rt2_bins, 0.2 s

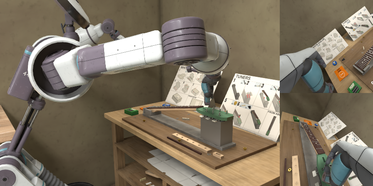R 714 -167 197, -1 0 -100, 56 83 -1, 0, tips 24 43 133, 27 72 136, 9 55 81. L 561 516 353, 0 0 -100, -100 0 0, 42, tips 21 -16 153, 21 -101 155, 9 -55 92. Base. Camera -19 -1274 566, 33 92 -23, 94 -35 -4

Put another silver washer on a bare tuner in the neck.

0 129 127 118 128 127 130 255 128 128 128 128 128 128 128 128 128 128 128 128 128 128 128 166 128 128 128 128 128 128 128 128 128 128 128 128
